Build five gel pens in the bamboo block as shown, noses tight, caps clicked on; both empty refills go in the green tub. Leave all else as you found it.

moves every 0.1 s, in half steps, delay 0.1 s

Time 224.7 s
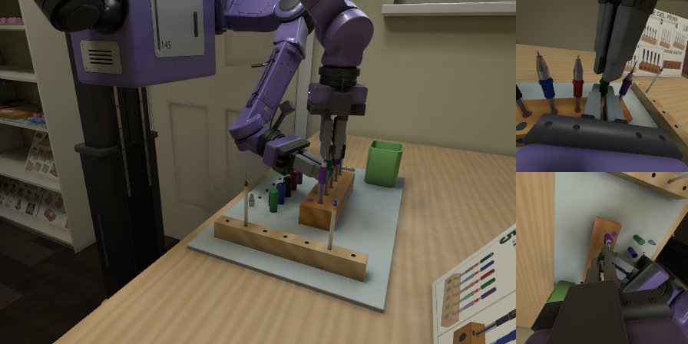C522 R536549400500600500400500509011e473440392 L537559400573520435434500425012e524484482

R499500502500554500509
R500498503500520500500
R499500502500464500500
R500500500500412500500
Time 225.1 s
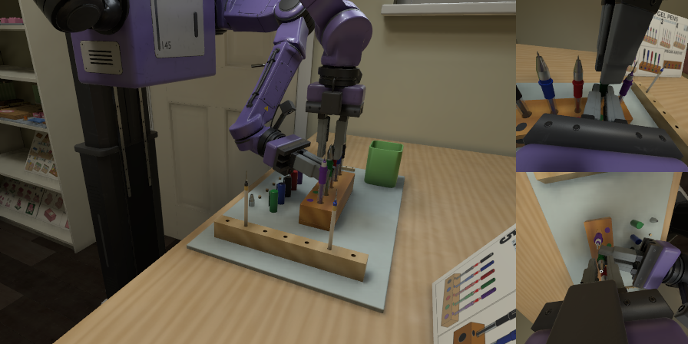C522 R536549401500600500408500539020e473438397 L537559399573521435434500425012e525484482

R500500500500378500500e495518442
R500500500500366500500
R500500500500364500500
R500500500500364500500e492528443
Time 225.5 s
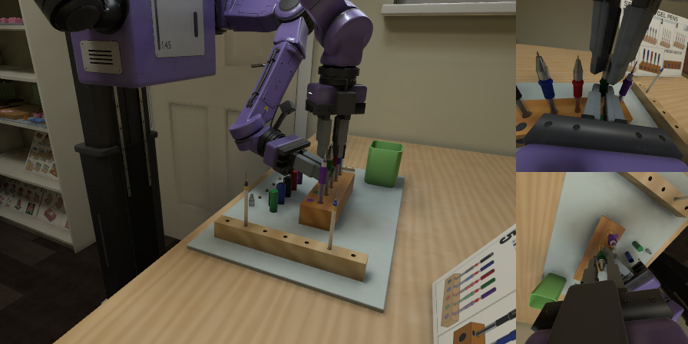C522 R536549401500600500405500469020e472441389 L537559399573521435434500425012e525484482

R500500500500364500500
R500500500500364500500
R500500500500364500500e491538447
R500500500500364500500
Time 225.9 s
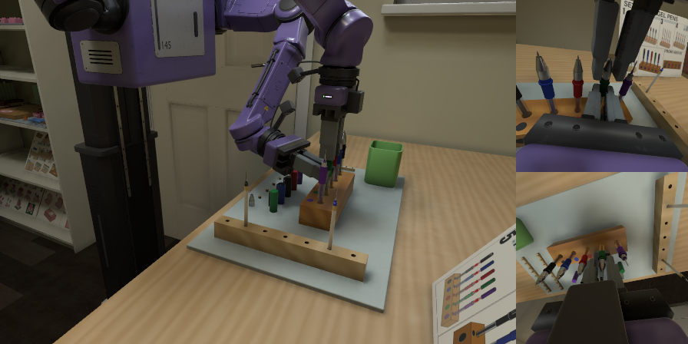C522 R536549401500600500460500408020e471446380 L537559399573521435434500425012e525484482

R500500500500366500500
R500500500500366500500e492540460
R500500500500366500500
R500500500500364500500
